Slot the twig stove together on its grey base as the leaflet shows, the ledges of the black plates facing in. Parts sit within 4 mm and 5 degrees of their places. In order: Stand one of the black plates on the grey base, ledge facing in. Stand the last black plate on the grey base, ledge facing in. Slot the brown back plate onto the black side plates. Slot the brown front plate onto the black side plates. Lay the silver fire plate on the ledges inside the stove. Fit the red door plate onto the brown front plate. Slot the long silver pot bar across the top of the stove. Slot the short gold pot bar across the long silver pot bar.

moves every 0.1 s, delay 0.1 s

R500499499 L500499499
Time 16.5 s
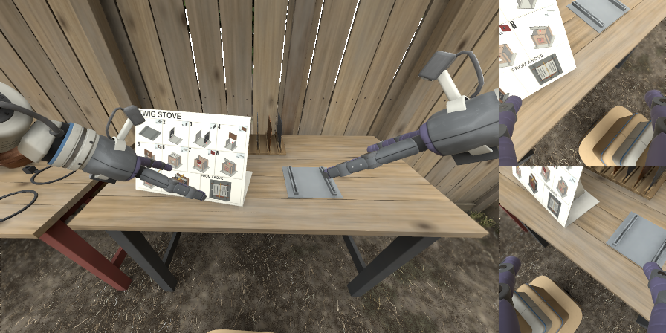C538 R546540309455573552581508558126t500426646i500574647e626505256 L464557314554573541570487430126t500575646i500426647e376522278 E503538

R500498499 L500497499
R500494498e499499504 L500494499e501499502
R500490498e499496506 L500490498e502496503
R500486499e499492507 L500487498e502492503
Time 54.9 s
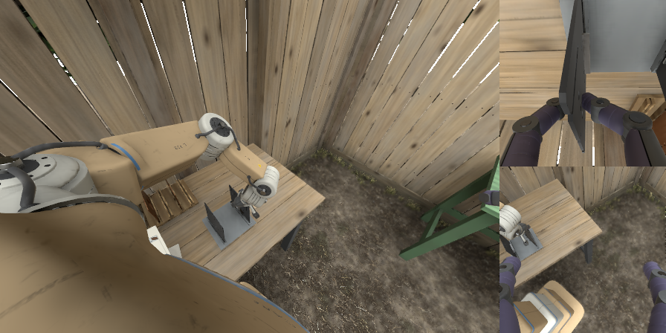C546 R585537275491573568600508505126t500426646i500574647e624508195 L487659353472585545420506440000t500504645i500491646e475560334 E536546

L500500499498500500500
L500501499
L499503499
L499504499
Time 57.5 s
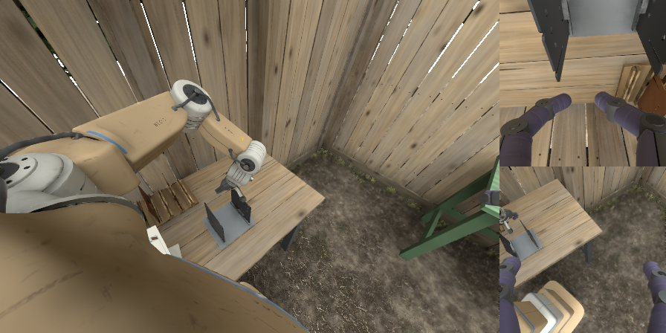C546 R585538275491573568600508505126t500426646i500574647e624509195 L472642360469586541420500440024t500521646i500480646e462544342 E536546

L449500518503499499500
L449502517505499499500
L450503516506499499500e446508496
L449504515507499499500e441513490
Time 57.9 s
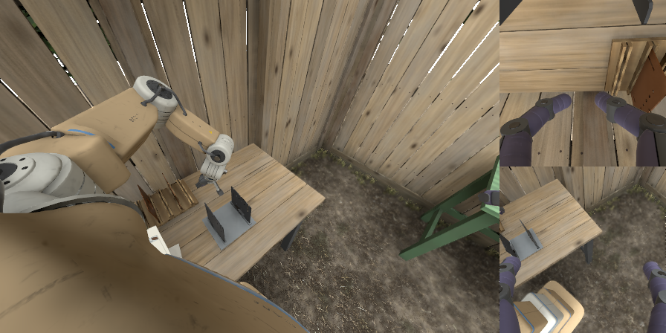C546 R585537275491573568600508505126t500426646i500574647e625509195 L451643368470584544421504439024t500521646i500480646e441543345 E536546

L447505513507499500500e438513485
L447505510506500501500e444511479
L447505507505501503500e450504479
L447505503503501505500e459500480
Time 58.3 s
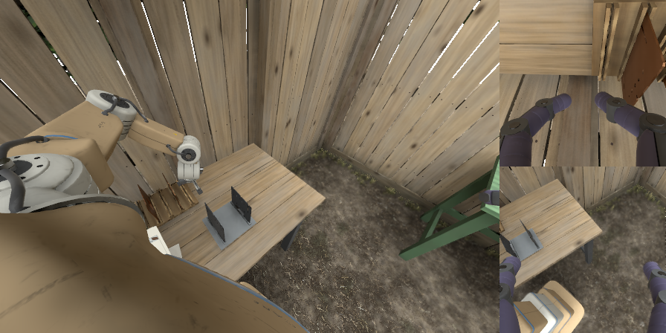C546 R585537276491573568600508505126t500426646i500574647e625509195 L429646373468580551422508438024t500521646i500480646e416548339 E536546

L448506500502501506500e466500480
L453506499501502506500e471500481
L461507499501502505500
L474508498501501504500
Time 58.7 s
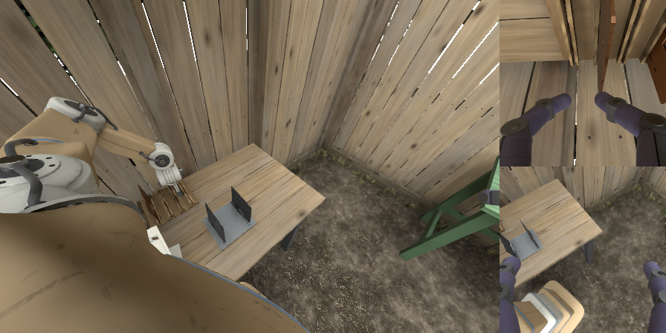C546 R585537276491573568600508505126t500426646i500574647e625509195 L407649375463576553420503440024t500521646i500480646e401548330 E536546

L486509498
L496505498e499505498
L499501498
hold
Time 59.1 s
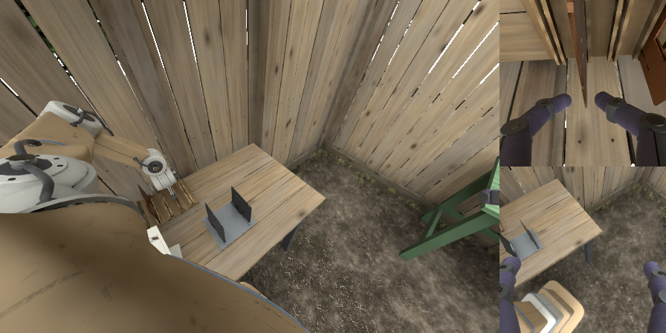C546 R586538276491573567600508505126t500426646i500574647e625509195 L402653374461574554420501440024t500521646i500480646e399550328 E536546

hold
hold
L501498499
L502498498
L502498498
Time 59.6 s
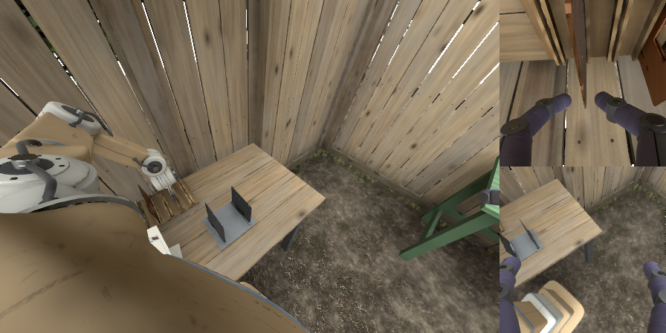C546 R586537276491573568600508505126t500426646i500574647e625509195 L402653374461575554420501440024t500521646i500480646e399550328 E536546

hold
hold
L500505498t500495500i500505500
L499512498500500501500
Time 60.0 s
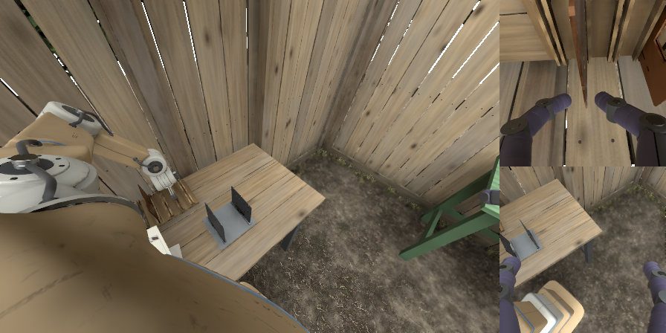C546 R586537276491573568600508505126t500426646i500574647e625509195 L402653374461575554420501440024t500521646i500480646e399550328 E536546

L499517498t500495500i500505500
L500519498t500495500i500505500
L501517498t500495500i500505500
L501513498t500495500i500505500
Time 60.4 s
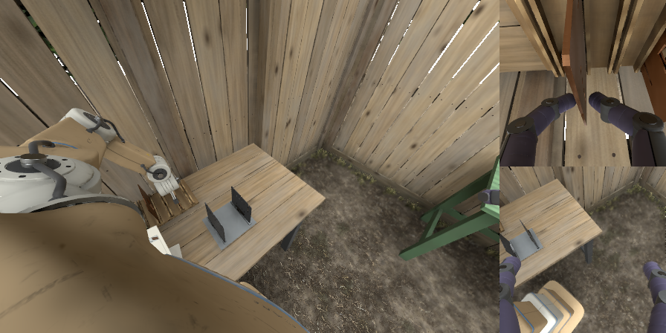C546 R586537276491573567600508505126t500426646i500574647e625509195 L402661374460574554420501440010t500514646i500487647e403555330 E536546

L500507498t500495500i500505500
L499502498t500495500i500505500
L500500499t500495500i500505500
Lt500496498i500507497
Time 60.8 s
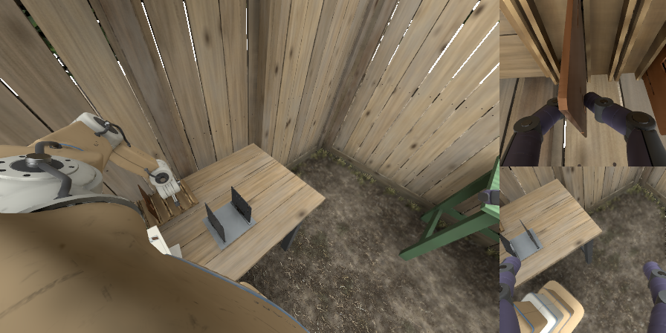C546 R585537276491573568600508505126t500426646i500574647e625509195 L402664374460574554420500440000t500508646i500491647e406558331 E536546

Lt500487493i500522488
L500498499t500479486i500533477
Lt500476485i500535475
Li500535476
L500497499500500500500
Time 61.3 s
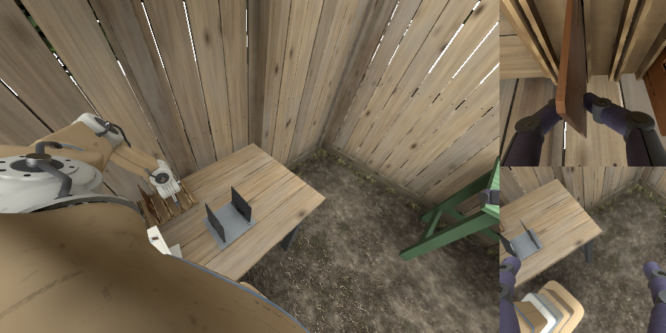C546 R586537276491573567600508505126t500426646i500574647e625509195 L402665374460574554420500440000t500506645i500493646e406558330 E536546

hold
L500492499
L501483498
L503474499500503500500
L506469501500508500500
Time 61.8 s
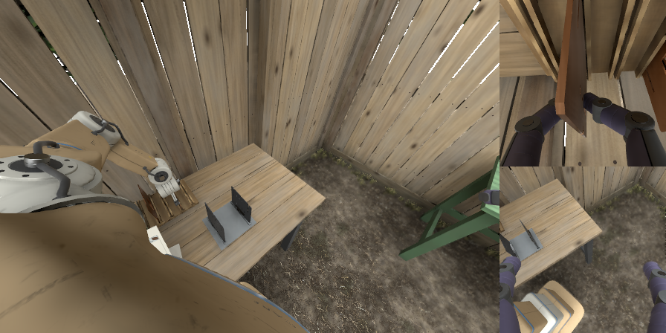C546 R586537276491573567600508505126t500426646i500574647e625509195 L402663374461575554420500440000t500506645i500493646e404556330 E536546

L510472503500513500500
L513477504501517499500
L515483504501518499500
L515484504501518500500
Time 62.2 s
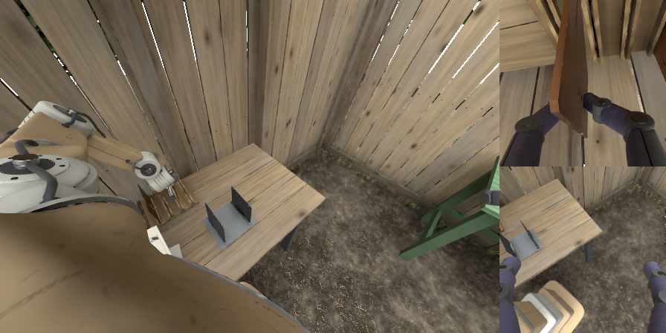C546 R586537276491573568600508505126t500426646i500574647e625509195 L406652375471575559411501455000t500506645i500493646e395548325 E536546

L516484502500519500500
L517481501501520499500
L518479499501519499500
L518476497501519499500
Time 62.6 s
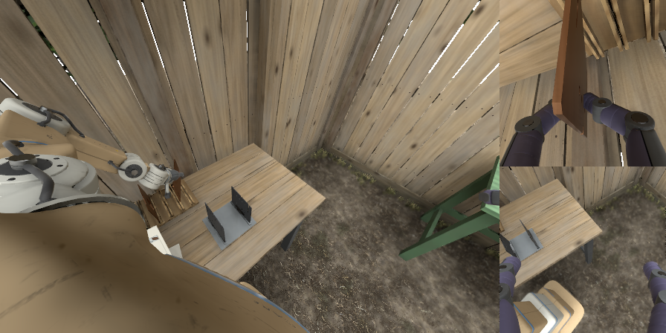C546 R586537276491573567600508505126t500426646i500574647e625509195 L413647377486575565403501478000t500506645i500493646e389544319 E536546

L519475496501519499500
L520475495501519500500
L522476493500519500500
L523476491500519499500
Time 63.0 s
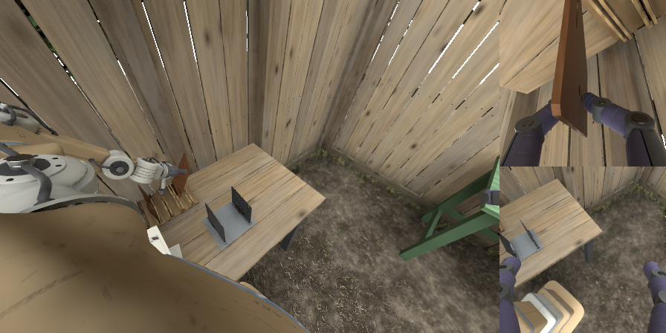C546 R586537276491573568600508505126t500426646i500574647e625509195 L422636377507574566400502509000t500506645i500493646e383540312 E536546

L525479488500519499500
L527482486500519500500
L530485483500519499500
L532487480500519499500
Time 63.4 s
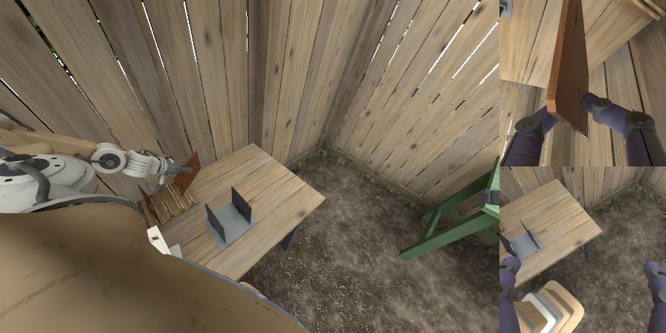C546 R586537276491573567600508505126t500426646i500574647e625509195 L433628372526575561407502536000t500506645i500493646e380536306 E536546

L535490478500518499500
L536493476500518500500
L537495475500518500500
L536497475500518499500
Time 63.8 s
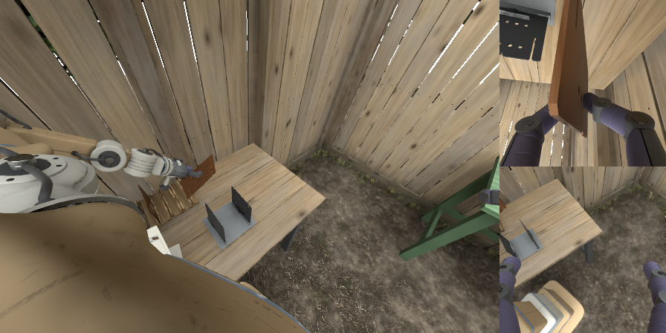C546 R586537276491573567600508505126t500426646i500574647e625509195 L449625364542575552420503560000t500506645i500493646e380536307 E536546

L532499478500516499500
L526502482500513499500
L519505486500509500500
L510507491500505500500
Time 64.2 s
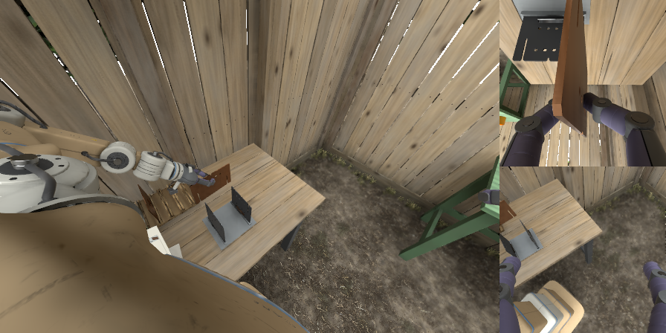C546 R586537276491573568600508505126t500426646i500574647e625509195 L463626355554574540437504577000t500506645i500493646e383538312 E536546

L504506495
hold
hold
L499497499500500500500
